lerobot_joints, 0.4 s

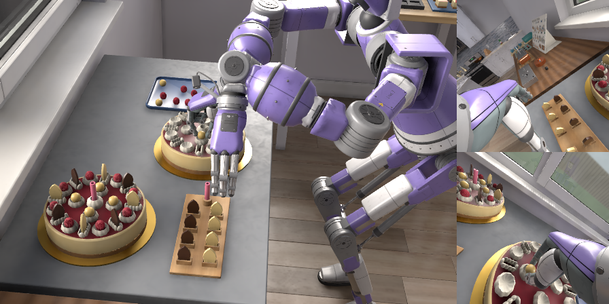R joints 129 -11 -95 67 -121 92 -82, 579 150 887, 0 0 -100, 94 -34 0, 8, tips 15 31 124, 15 63 126, 6 43 70, -10 41 62. L joints 126 59 -73 86 50 -115 92, 561 442 983, 0 0 -100, -18 -98 0, 96, tips 15 12 123, 21 -106 124, 4 -106 125, -13 -107 122. Torso joints 307. Base. Camera 678 1414 1756, -11 -80 -59, -99 10 4
{"right_j1.pos": 128.7, "right_j2.pos": -11.2, "right_j3.pos": -94.5, "right_j4.pos": 67.1, "right_j5.pos": -120.6, "right_j6.pos": 92.0, "right_j7.pos": -81.7, "right_grip.pos": 8, "right_thumb_x.pos": 15.1, "right_thumb_y.pos": 30.5, "right_thumb_z.pos": 124.4, "right_index_x.pos": 15.1, "right_index_y.pos": 63.3, "right_index_z.pos": 125.5, "right_middle_x.pos": 6.4, "right_middle_y.pos": 43.5, "right_middle_z.pos": 69.9, "right_ring_x.pos": -10.2, "right_ring_y.pos": 41.3, "right_ring_z.pos": 62.4, "left_j1.pos": 125.7, "left_j2.pos": 58.5, "left_j3.pos": -72.7, "left_j4.pos": 86.3, "left_j5.pos": 50.3, "left_j6.pos": -115.3, "left_j7.pos": 91.9, "left_grip.pos": 100, "left_thumb_x.pos": 15.1, "left_thumb_y.pos": 12.0, "left_thumb_z.pos": 123.1, "left_index_x.pos": 21.1, "left_index_y.pos": -105.7, "left_index_z.pos": 124.2, "left_middle_x.pos": 4.0, "left_middle_y.pos": -106.2, "left_middle_z.pos": 125.3, "left_ring_x.pos": -12.5, "left_ring_y.pos": -106.9, "left_ring_z.pos": 121.5, "t1.pos": 307.0, "forward.pos": 0.0, "left.pos": 0.0, "turn_left.pos": 0.0}

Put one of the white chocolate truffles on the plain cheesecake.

{"right_j1.pos": 128.6, "right_j2.pos": -11.1, "right_j3.pos": -94.6, "right_j4.pos": 67.1, "right_j5.pos": -120.6, "right_j6.pos": 92.0, "right_j7.pos": -81.6, "right_grip.pos": 10, "right_thumb_x.pos": 15.0, "right_thumb_y.pos": 29.2, "right_thumb_z.pos": 124.4, "right_index_x.pos": 15.1, "right_index_y.pos": 64.9, "right_index_z.pos": 125.6, "right_middle_x.pos": 6.3, "right_middle_y.pos": 43.4, "right_middle_z.pos": 69.6, "right_ring_x.pos": -10.2, "right_ring_y.pos": 41.3, "right_ring_z.pos": 62.9, "left_j1.pos": 125.7, "left_j2.pos": 58.5, "left_j3.pos": -72.7, "left_j4.pos": 86.3, "left_j5.pos": 50.3, "left_j6.pos": -115.3, "left_j7.pos": 91.9, "left_grip.pos": 100, "left_thumb_x.pos": 15.1, "left_thumb_y.pos": 12.0, "left_thumb_z.pos": 123.1, "left_index_x.pos": 21.1, "left_index_y.pos": -105.7, "left_index_z.pos": 124.2, "left_middle_x.pos": 4.0, "left_middle_y.pos": -106.2, "left_middle_z.pos": 125.3, "left_ring_x.pos": -12.5, "left_ring_y.pos": -106.9, "left_ring_z.pos": 121.5, "t1.pos": 307.0, "forward.pos": 0.0, "left.pos": 0.0, "turn_left.pos": 0.0}
